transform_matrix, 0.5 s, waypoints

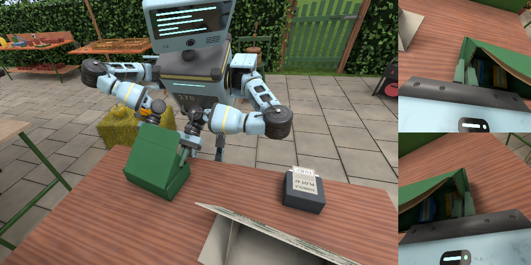R 484 -126 108, 79 -12 -60, -17 -98 -3, 3. L 515 87 111, 79 -12 -60, -12 -99 5, 4. Base. Camera 944 380 657, -72 -33 -62, -35 93 -9
right matrix: 0.587 -0.173 0.791 0.484 -0.129 -0.984 -0.120 -0.126 0.800 -0.031 -0.600 0.108; gripper: 0.003
left matrix: 0.597 -0.120 0.793 0.515 -0.036 -0.992 -0.123 0.087 0.802 0.045 -0.596 0.111; gripper: 0.004
base: 0.000 0.000 0.000

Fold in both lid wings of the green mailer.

right matrix: 0.501 -0.169 0.849 0.485 -0.118 -0.985 -0.126 -0.127 0.857 -0.037 -0.514 0.090; gripper: 0.005
left matrix: 0.515 -0.127 0.848 0.517 -0.020 -0.990 -0.137 0.088 0.857 0.054 -0.512 0.092; gripper: 0.005
